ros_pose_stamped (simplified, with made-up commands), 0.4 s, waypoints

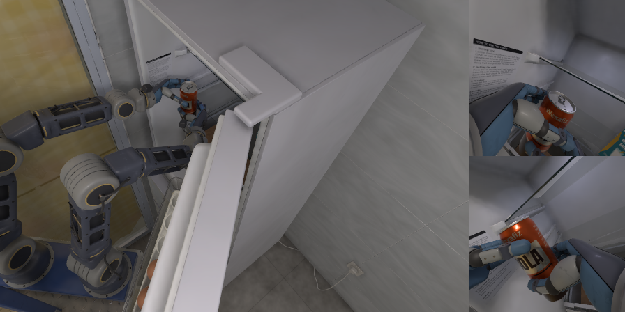R 702 -332 445, 70 71 -11, 71 -70 0, 52, tips 12 10 105, 17 75 107, 2 74 106, -11 74 102. L 704 -327 506, 10 -96 -27, -99 -10 0, 81, tips 13 10 103, 18 -89 104, 3 -89 105, -11 -90 102. Camera -19 -483 1230, 57 -3 -82, 9 -99 10
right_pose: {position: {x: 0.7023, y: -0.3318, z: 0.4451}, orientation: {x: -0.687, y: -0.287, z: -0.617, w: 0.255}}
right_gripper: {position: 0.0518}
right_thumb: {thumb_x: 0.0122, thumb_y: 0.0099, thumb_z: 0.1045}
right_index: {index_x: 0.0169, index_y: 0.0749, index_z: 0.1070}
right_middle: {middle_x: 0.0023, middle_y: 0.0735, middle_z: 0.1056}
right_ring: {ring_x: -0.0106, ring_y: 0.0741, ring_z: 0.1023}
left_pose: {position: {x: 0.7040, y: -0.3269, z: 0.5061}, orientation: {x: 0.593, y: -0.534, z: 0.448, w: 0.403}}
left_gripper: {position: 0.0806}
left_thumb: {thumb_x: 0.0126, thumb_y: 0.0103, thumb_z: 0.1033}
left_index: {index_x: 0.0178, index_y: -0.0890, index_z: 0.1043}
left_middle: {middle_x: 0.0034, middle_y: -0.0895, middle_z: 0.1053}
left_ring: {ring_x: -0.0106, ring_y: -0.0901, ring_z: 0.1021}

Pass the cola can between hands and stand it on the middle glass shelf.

right_pose: {position: {x: 0.7023, y: -0.3316, z: 0.4453}, orientation: {x: -0.687, y: -0.288, z: -0.617, w: 0.255}}
right_gripper: {position: 0.0365}
right_thumb: {thumb_x: 0.0125, thumb_y: 0.0333, thumb_z: 0.1005}
right_index: {index_x: 0.0171, index_y: 0.0707, index_z: 0.1074}
right_middle: {middle_x: 0.0033, middle_y: 0.0588, middle_z: 0.1034}
right_ring: {ring_x: -0.0099, ring_y: 0.0688, ring_z: 0.1022}
left_pose: {position: {x: 0.7040, y: -0.3270, z: 0.5061}, orientation: {x: 0.593, y: -0.534, z: 0.448, w: 0.403}}
left_gripper: {position: 0.0756}
left_thumb: {thumb_x: 0.0127, thumb_y: 0.0039, thumb_z: 0.1042}
left_index: {index_x: 0.0177, index_y: -0.0809, index_z: 0.1054}
left_middle: {middle_x: 0.0034, middle_y: -0.0824, middle_z: 0.1052}
left_ring: {ring_x: -0.0105, ring_y: -0.0827, ring_z: 0.1022}
